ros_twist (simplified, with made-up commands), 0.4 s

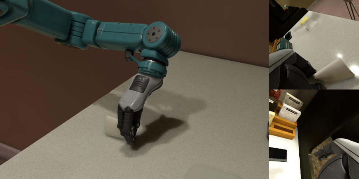R 483 52 214, 0 0 -100, 100 0 0, 96, tips 15 -12 123, 21 106 124, 4 106 125. L 193 507 25, 0 0 -100, -62 78 0, 1, tips 16 -41 122, 21 -55 124, 4 -58 124. Camera 855 221 470, -83 36 -42, 39 92 3

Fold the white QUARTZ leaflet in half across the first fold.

right_twist: {linear: {x: 0.000, y: 0.000, z: 0.000}, angular: {x: 0.00, y: 0.00, z: 0.00}}
right_gripper: {position: 0.096}
right_thumb: {thumb_x: 0.000, thumb_y: 0.000, thumb_z: 0.000}
right_index: {index_x: 0.000, index_y: 0.000, index_z: 0.000}
right_middle: {middle_x: 0.000, middle_y: 0.000, middle_z: 0.000}
left_twist: {linear: {x: 0.023, y: -0.029, z: 0.028}, angular: {x: -0.45, y: -0.37, z: 0.00}}
left_gripper: {position: 0.000}
left_thumb: {thumb_x: 0.000, thumb_y: 0.000, thumb_z: 0.000}
left_index: {index_x: 0.000, index_y: 0.003, index_z: -0.001}
left_middle: {middle_x: 0.000, middle_y: 0.002, middle_z: 0.000}
